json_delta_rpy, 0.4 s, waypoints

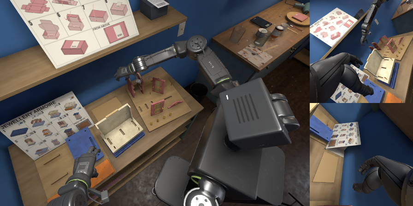R 670 -219 328, 27 -18 -95, 84 53 14, 32, tips 13 17 105, 20 62 105, 6 62 105, -9 33 55, -18 33 50. L 441 251 474, 11 -17 -98, -55 81 -21, 66, tips 13 0 105, 20 -79 105, 5 -78 105, -8 -34 55, -18 -33 50. Base. Camera 221 258 1069, 22 -48 -85, -89 -46 4

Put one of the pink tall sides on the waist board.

{"right": {"position": {"x": 28.5, "y": -86.8, "z": -40.3}, "rotation": {"roll": -14.7, "pitch": -1.8, "yaw": 19.3}, "grip": 0.41, "thumb": {"thumb_x": 0.1, "thumb_y": 0.0, "thumb_z": 0.0}, "index": {"index_x": 0.1, "index_y": 0.4, "index_z": 0.0}, "middle": {"middle_x": 0.0, "middle_y": 0.1, "middle_z": 0.0}, "ring": {"ring_x": -0.1, "ring_y": 0.6, "ring_z": 0.2}, "little": {"little_x": 0.5, "little_y": 0.0, "little_z": -0.6}}, "left": {"position": {"x": 0.0, "y": 0.0, "z": 0.1}, "thumb": {"thumb_x": 0.0, "thumb_y": 0.7, "thumb_z": -0.6}, "index": {"index_x": 0.0, "index_y": 0.7, "index_z": -0.2}, "middle": {"middle_x": 0.0, "middle_y": -0.1, "middle_z": 0.0}, "ring": {"ring_x": 0.0, "ring_y": 0.0, "ring_z": -0.7}, "little": {"little_x": 0.2, "little_y": -0.1, "little_z": 0.0}}, "base": {"forward": -0.1, "left": -0.1, "turn_left": 0.0}}
